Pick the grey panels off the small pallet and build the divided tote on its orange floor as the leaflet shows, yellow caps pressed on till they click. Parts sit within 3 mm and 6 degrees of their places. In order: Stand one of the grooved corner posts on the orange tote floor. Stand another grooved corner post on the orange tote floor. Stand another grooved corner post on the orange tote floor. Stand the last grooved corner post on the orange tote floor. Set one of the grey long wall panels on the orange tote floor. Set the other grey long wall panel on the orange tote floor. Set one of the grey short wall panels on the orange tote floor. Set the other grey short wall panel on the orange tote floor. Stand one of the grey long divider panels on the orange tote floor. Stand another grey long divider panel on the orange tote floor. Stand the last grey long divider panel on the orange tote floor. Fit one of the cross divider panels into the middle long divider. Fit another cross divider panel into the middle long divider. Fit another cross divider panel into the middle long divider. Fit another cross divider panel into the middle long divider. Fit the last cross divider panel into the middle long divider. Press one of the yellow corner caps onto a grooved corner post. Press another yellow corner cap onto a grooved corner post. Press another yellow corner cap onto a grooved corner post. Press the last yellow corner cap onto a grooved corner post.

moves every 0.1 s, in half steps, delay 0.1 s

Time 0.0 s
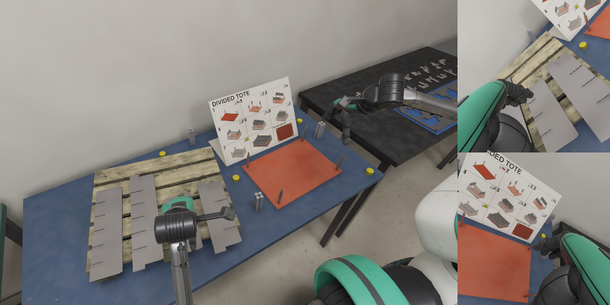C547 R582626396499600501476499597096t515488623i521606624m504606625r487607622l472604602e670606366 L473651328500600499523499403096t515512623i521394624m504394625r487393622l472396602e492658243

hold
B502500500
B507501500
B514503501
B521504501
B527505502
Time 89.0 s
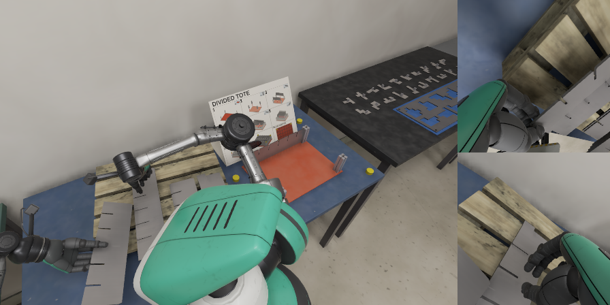C547 R425670373502600495467506594013t515533624i523561626m506561625r490540566l478539559e508627394 L407673324595522521523403498000t516460624i521446625m504447625r488451621l473449609e391656234

R583512573 L528474561498516533500
R583512573 L529474559498516533500
R583514573 L530476558499516534500
R585514574 L531476556502518533500
R585514574 L532478554502518533500e521454564
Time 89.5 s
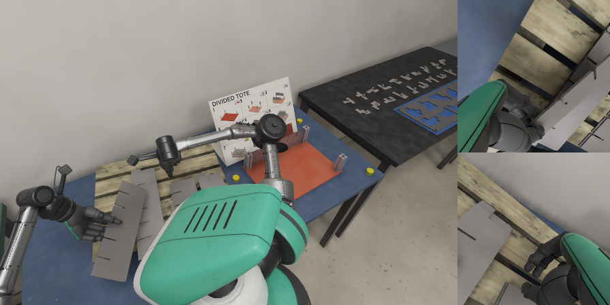C547 R447673392502600495467506594013t515533624i523561626m506561625r490540566l478539559e534635401 L413667339587550506550414495000t516460624i521446625m504447625r488451621l473449609e392646254

R583512573 L534480551502516533500
R583512573 L536482547504516534500
R583512573 L535484544505516532500
R583512573500500500500 L536484543505516532500
R579512569 L538486539508518532500
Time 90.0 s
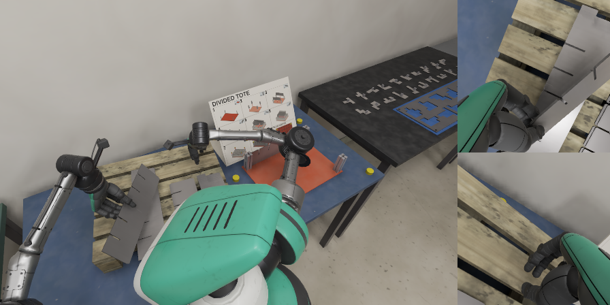C547 R469677412502600495467506594013t515533624i523561626m506561625r490540566l478539559e559648399 L421663352568573495572432484000t516460624i521446625m504447625r488451621l473449609e398636270

R551508544 L541488537508518532500
R519502515 L541488534509516533500
L540490531509516533500
L541492529510518531500e530470524
L544494529510518531500t499490497m500503499e531470519
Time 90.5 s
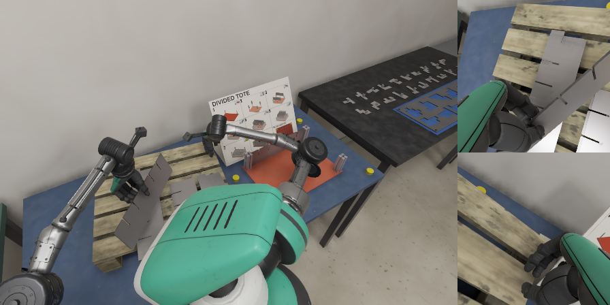C547 R479679421502600495467506594013t515533624i523561626m506561625r490540566l478539559e569654395 L430661361543590491584457468000t516460624i521446625m504447625r488451621l473449609e406629279

L544496524513518530500
L544498524513516530500
R500498500 L543498521515516531500
L546498521516518529500
L542498519515516527500
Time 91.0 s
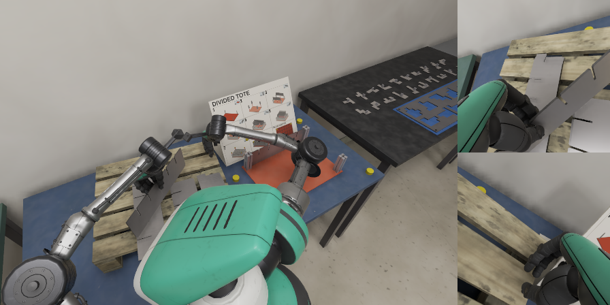C547 R479678421502600495467506594013t515533624i523561626m506561625r490540566l478539559e568654395 L440661369515599497586485452000t515461624i521446625m504448625r488451621l473449609e414622285

L525498512509510516500
L510498503
hold
L499498497500500500500
hold
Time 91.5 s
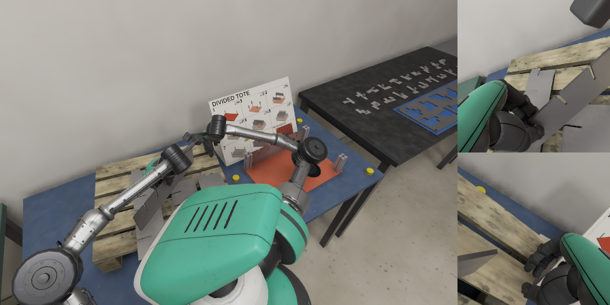C547 R479679421502600495467506594013t515533624i523561626m506561625r490540566l478539559e568654395 L445661372502600503583500444000t515460624i521446625m504448625r488451621l473449609e417620287

hold
hold
hold
hold
B499499499
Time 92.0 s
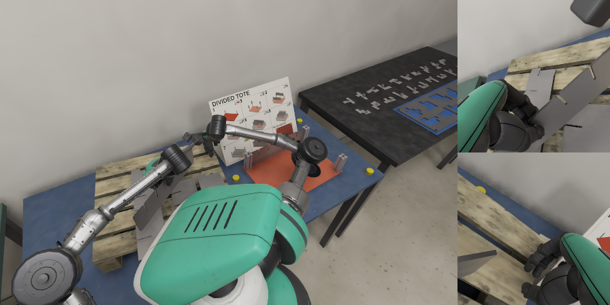C547 R479679421502600495467506594013t515533624i523561626m506561625r490540566l478539559e568654395 L445661372502600503583500444000t515460624i521446625m504448625r488451621l473449609e417620287

B497494494
B494488487
B490481480
Lt499490496m501503498r500501500 B486476474
B483470468
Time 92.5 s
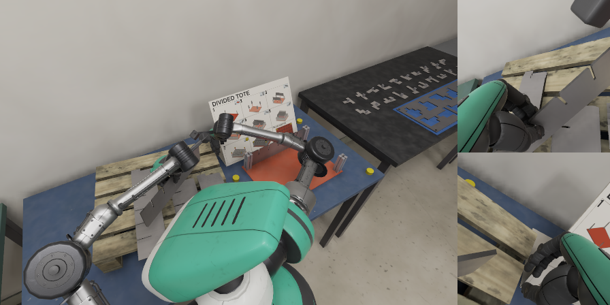C547 R488678424503600495471506595013t515533624i523561626m506561625r490540566l478539559e577654396 L452661376502600503581500442000t515460624i521446625m504448625r488451621l473449609e422620292

B480465462
B477461458
B475458454
B473455451
B472453450
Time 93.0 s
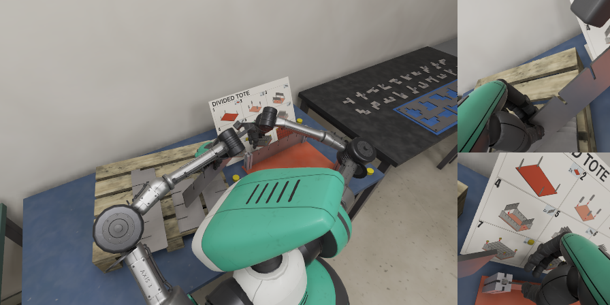C547 R530679434502600494484506599013t515533624i523561626m506561625r490540566l478539559e613654393 L488661391502600502572500431000t515461624i521446625m504448624r487451622l473449609e446620312

B472453449
L501496498 B473453449
B473454450
B474456453
B476460456
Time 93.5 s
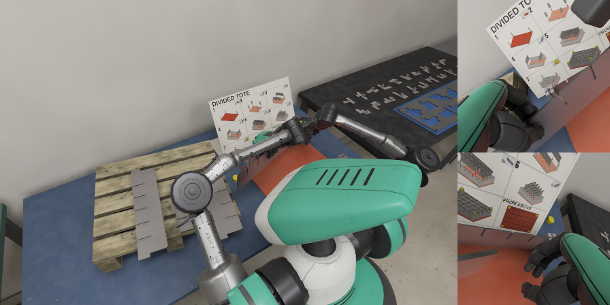C547 R585679438500600494502506600013t515533624i523561626m506561625r490540566l478539559e660654383 L536661404503600502559500419000t515461624i521446625m504448624r487451622l473449609e480620333

B479464460
B482468465
B485473471
B488479478
B492485484
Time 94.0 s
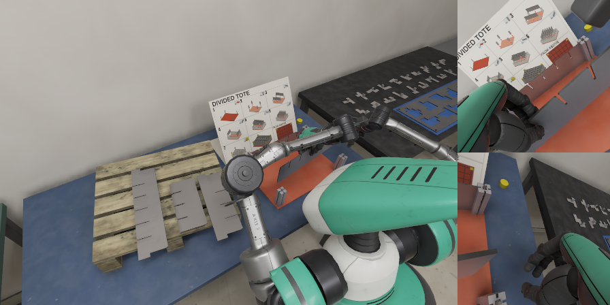C547 R627679434499600494515506599013t515533624i523561626m506561625r490540566l478539559e693654370 L573661407503600502547500412000t515461624i521446625m504448624r487451622l473449609e509620345

B496492491
hold
hold
hold
hold
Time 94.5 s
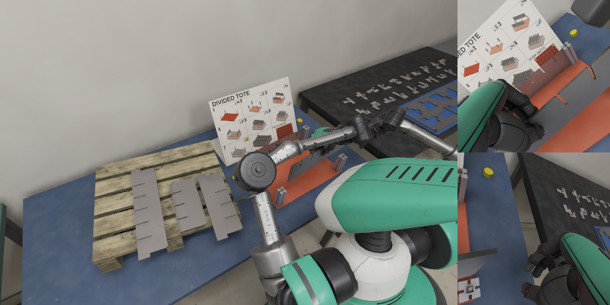C547 R636679433499600494518506598013t515533624i523561626m506561625r490540566l478539559e700654366 L581661407503600501545500410000t515461624i521446625m504448624r487451622l473449609e515620347

hold
L500516496500504500500
L499536493497506501500
L499548493497508501500
L502542492497508501500
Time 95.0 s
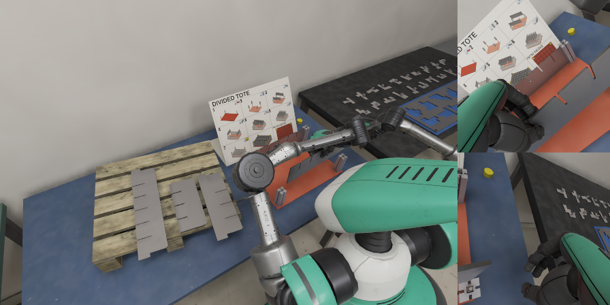C547 R636678433499600494518506598013t515533624i523561626m506561625r490540566l478539559e700654366 L581664406503600501543500410000t515461624i521446625m504448624r487451622l473449609e514622347

L503526495
L502508497
Lt499491497i500505498r500502499
hold
hold
